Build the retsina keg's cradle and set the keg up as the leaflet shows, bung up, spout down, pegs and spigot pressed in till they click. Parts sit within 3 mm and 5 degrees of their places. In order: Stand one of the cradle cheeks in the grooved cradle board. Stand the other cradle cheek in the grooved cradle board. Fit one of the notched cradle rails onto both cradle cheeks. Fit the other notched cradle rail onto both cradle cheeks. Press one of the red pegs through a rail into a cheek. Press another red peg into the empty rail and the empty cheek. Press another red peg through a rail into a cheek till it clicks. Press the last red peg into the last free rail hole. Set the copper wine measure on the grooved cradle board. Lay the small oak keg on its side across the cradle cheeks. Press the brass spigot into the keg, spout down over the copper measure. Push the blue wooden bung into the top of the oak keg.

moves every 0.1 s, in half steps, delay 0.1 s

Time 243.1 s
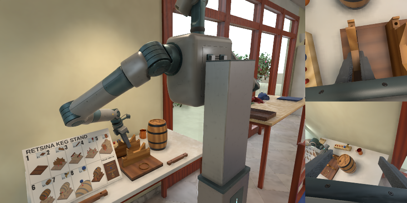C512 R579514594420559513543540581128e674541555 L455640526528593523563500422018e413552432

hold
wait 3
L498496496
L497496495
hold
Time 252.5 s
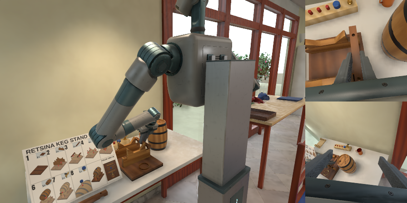C512 R579514594420559513543540581128e674541555 L478633525468586540579500561021e440581438

hold
hold
hold
L500498497
hold
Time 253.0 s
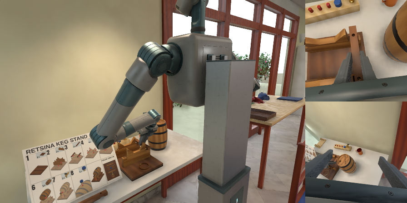C512 R579514594420559513543540581128e674541555 L478635525467585540578500563021e441582437

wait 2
L503498497502502501500
L504500498
L504504498
L501508498
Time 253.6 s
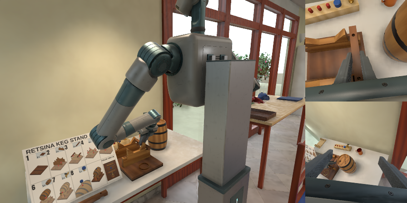C512 R579514594420559513543540581128e674541555 L478635525467585541578500562021e441582437

L500510497501500498500
L500512497
L500512497
L500512497
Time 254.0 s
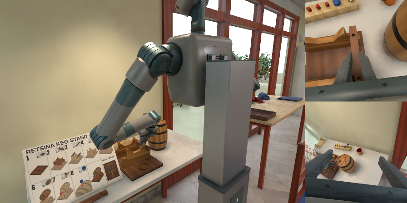C512 R579514594420559513543540581128e674541555 L478637525467585541578500562021e441582436

L500514497
L500514497
hold
L498498499
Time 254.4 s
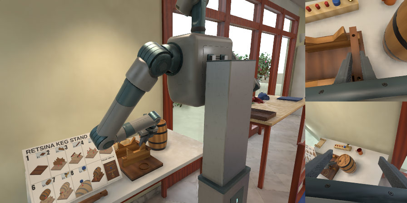C512 R579514593420559513543540581128e674541555 L478638525467585541578500562021e442582436

L500498497
hold
hold
hold
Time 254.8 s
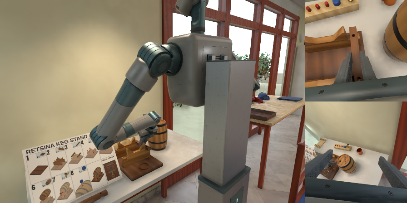C512 R579514594420559513543540581128e674541555 L478638526467585542578500562021e442582436

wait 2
L500502497
L500504497
L500506497
hold
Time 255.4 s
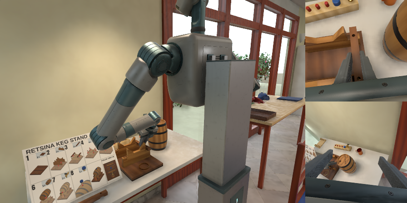C512 R579514594420559513543540581128e674541555 L478638525467585542578500562021e442582436

hold
L500506497
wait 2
L501504496
hold
L499504494
L495506496
L497504497
L498504499
L498506499
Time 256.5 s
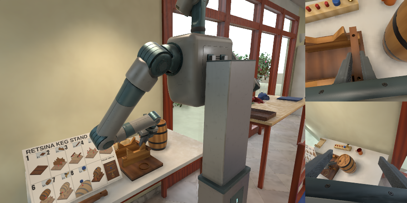C512 R579514594420559513543540581128e674541555 L478638526467585542578499562021e441582436

hold
L501504498
L503504497
hold
L505504497
L505504494
hold
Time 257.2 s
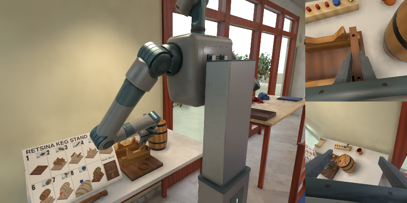C512 R579514593420559513543540581128e674541555 L478638526467585542578500562021e442582436

hold
L502506494
hold
L501504493
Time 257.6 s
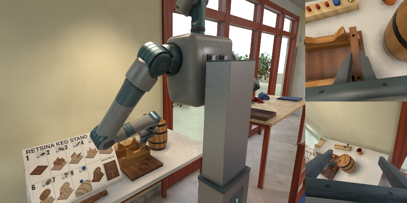C512 R579514594420559513543540581128e674541555 L479638525467585542578500562021e442582436

L501502496498500499500
L501504496
L501504496500498500500
L501506496
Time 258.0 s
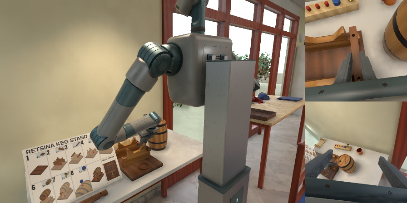C512 R579514594420559513543540581128e674541555 L479638525467584542578500562021e442583436

hold
L500506497500500500500
L500506497502500501500
hold
L500508497
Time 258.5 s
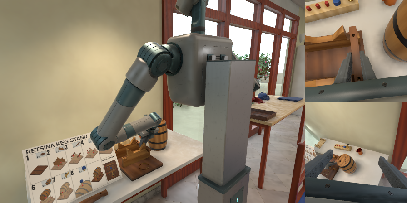C512 R579514593420559513543540581128e674541555 L479639525466584543578500563021e442583436

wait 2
L500506497
hold
L500506497498500499500
L500504497
L501504496
hold
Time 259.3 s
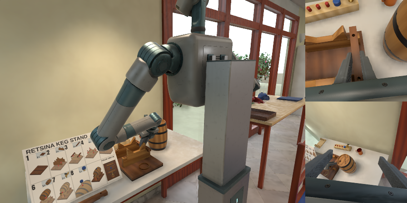C512 R579514593420559513543540581128e674541555 L479639525466584543578500563021e442583435

L499504494
hold
L497506497
L498506499
hold
L501504498
hold
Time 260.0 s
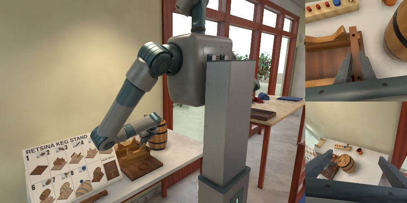C512 R579514593420559513543540581128e674541555 L479639525466584543578500563021e442583436

L503504497
L504506498
L505504497
L504504495
L505504494
hold
L504506493
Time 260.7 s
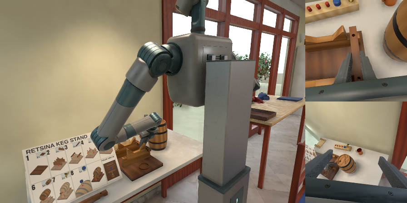C512 R579514593420559513543540581128e674541555 L479639525466584543578500563021e443583436

L502506491
L501504493
L498504493
hold
L495506493
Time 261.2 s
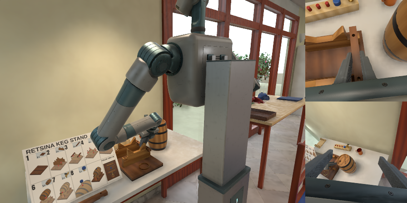C512 R579514594420559513543540581128e674541555 L479638525466584543578499563021e443583435

L494506495
L493506496
hold
L494504498
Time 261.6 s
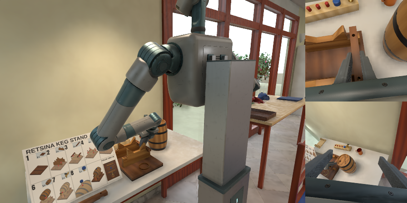C512 R579514594420559513543540581128e674541555 L479639525466584543578499562021e442583435

hold
L494506498
L494506501
L496506502
L499506502
L500506500
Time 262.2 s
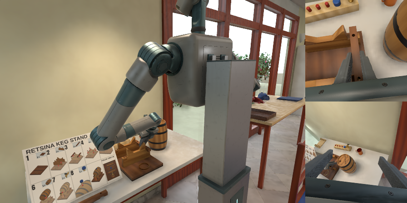C512 R579514593420559513543540581128e674541555 L478639525466584543578499562021e442583435

L501506498
L506504499
hold
L508504499
L507504498
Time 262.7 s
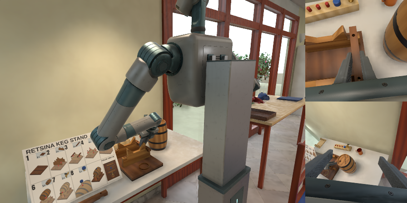C512 R579514593420559513543540581128e674541555 L479639526466584543578500563021e443583436

L508504496
L508504494
hold
L509504492
